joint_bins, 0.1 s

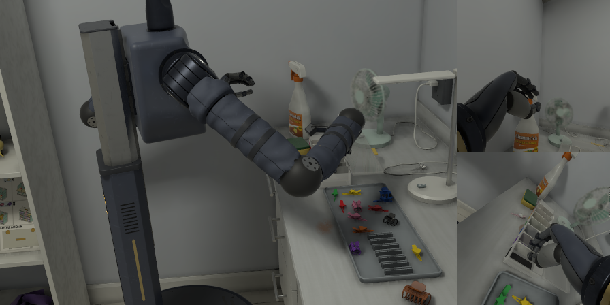R joints 41 40 -53 99 79 -60 -35, 494 -95 51, -1 9 -100, 26 96 9, 1, tips 15 39 124, 23 55 125, 6 54 125, -10 43 56, -22 42 51. L joints -50 20 8 137 24 27 27, 354 242 231, 89 -43 -13, -32 -40 -86, 15, tips 15 -32 124, 21 -62 125, 4 -62 125, -13 -62 121, -28 -64 109. Torso joints 659. Base. Camera -164 -1438 753, 23 89 -39, 96 -28 -8

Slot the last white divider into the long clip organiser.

131 130 130 132 129 125 131 17 128 127 128 128 129 128 128 129 128 128 128 128 128 128 128 128 128 128 128 128 128 128 39 128 128 128 128 128 128 128 128 128 128 128 128 128 128 128 128 128 128 128
